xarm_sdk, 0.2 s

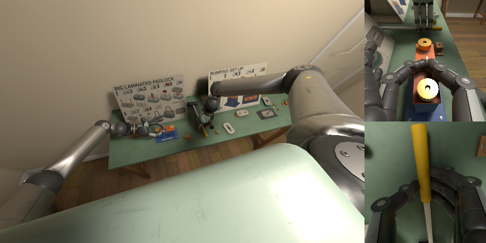R 466 -266 879, -5 11 -99, 1 99 11, 12, tips 0 -16 145, 23 14 146, 0 14 146, -23 14 146. L 484 -5 952, -9 -95 -30, -99 11 -3, 0, tips 0 9 143, 23 -78 145, 0 -4 144, -23 -78 145. Base. Head -16 58. Camera 121 -19 1600, 50 -15 -85, -28 -96 0
right.set_servo_cartesian([466.5, -265.7, 878.6, 173.9, -2.7, 179.7])
right.set_gripper_position(81)
right.move_thumb(0.0, -15.9, 144.5)
right.move_index(23.0, 13.5, 145.6)
right.move_middle(0.0, 13.8, 146.0)
right.move_ring(-23.0, 13.8, 146.4)
left.set_servo_cartesian([484.2, -5.2, 952.1, -173.5, -72.2, -102.4])
left.set_gripper_position(0)
left.move_thumb(0.0, 9.4, 143.4)
left.move_index(23.0, -77.7, 145.2)
left.move_middle(0.0, -4.0, 143.7)
left.move_ring(-23.0, -77.8, 144.9)
base.move(0.0, 0.0, 0.0)
head.move(-16.4, 58.5)

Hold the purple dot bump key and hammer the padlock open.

right.set_servo_cartesian([466.3, -263.3, 876.7, 179.4, -3.7, 178.9])
right.set_gripper_position(2)
right.move_thumb(0.0, 5.5, 134.3)
right.move_index(23.0, 2.1, 141.3)
right.move_middle(0.0, 3.8, 141.7)
right.move_ring(-23.0, 0.8, 141.1)
left.set_servo_cartesian([484.0, -5.8, 951.3, -173.3, -72.1, -102.5])
left.move_thumb(0.0, -6.4, 135.0)
left.move_index(23.0, -77.3, 145.4)
left.move_middle(0.0, 23.6, 125.5)
left.move_ring(-23.0, -77.9, 144.8)
base.move(0.1, -0.1, 0.0)
head.move(-16.2, 58.4)
